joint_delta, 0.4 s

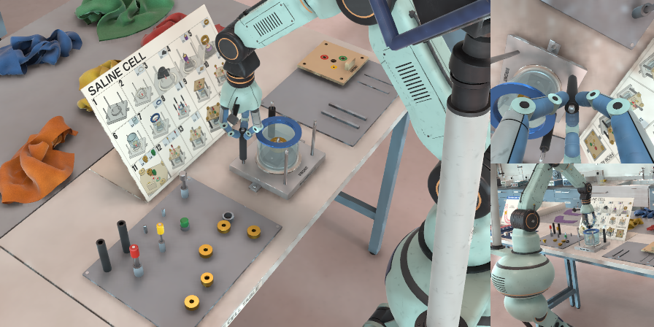R joints 0 25 101 -2 46 6, 483 -6 117, 0 -2 -100, 100 -8 0, 11, tips 0 -14 146, 11 7 146, -13 7 146. Torso joints 269. Base. Camera -181 870 1100, 43 -57 -70, -80 -60 -1

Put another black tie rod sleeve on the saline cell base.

R500515506499478501489t500511494i485494492m517489489 B500500500
